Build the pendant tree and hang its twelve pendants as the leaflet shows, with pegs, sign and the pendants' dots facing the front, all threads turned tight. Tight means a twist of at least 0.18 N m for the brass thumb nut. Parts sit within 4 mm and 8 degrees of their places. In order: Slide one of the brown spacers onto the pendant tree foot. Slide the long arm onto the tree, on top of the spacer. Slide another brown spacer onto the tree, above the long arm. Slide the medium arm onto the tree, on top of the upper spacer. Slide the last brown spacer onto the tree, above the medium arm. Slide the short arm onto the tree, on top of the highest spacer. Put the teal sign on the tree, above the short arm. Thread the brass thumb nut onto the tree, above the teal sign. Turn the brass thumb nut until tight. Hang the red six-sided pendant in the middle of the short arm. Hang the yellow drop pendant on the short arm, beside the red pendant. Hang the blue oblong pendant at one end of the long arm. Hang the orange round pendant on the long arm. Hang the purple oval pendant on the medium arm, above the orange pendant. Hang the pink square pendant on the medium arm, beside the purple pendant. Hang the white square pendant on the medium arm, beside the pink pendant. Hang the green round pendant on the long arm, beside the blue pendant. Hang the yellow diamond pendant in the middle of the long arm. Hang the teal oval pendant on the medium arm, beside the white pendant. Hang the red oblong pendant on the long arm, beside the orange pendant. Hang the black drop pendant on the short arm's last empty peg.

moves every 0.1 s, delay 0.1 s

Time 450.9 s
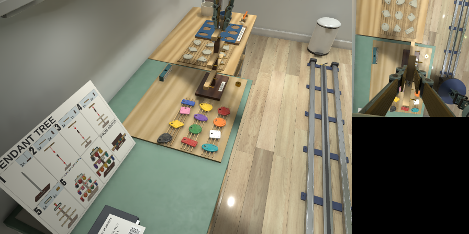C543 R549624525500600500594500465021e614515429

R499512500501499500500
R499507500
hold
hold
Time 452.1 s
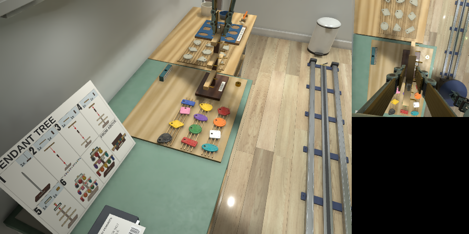C543 R549627525500600501594500466036e614515429

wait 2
R500497500
R499492501
R499483505502498500500
R497476510504496500506
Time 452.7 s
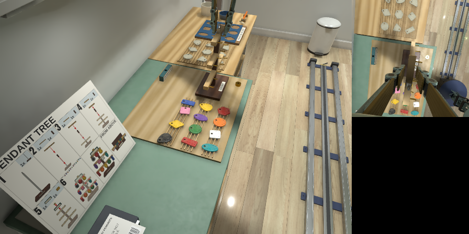C543 R549625525500600501594501466036e614514429

R492475521508494500500
R485483530511492499500
R475500533513492499500
R467514530513494499500
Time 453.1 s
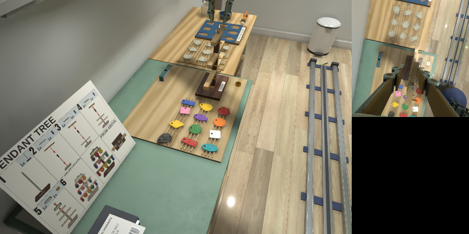C543 R545616535500599512597503475042e611516429

R462528519512496500500
R459536509510497500500
R460541498509499500500
R460542493508500500500
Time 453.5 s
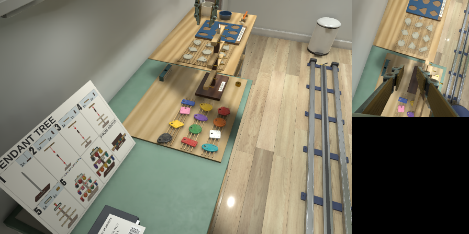C543 R530627541500597524598505481042e600525429

R461543489507500500500
R461542489506501500500
R461543488505501499500
R461544489505502499500
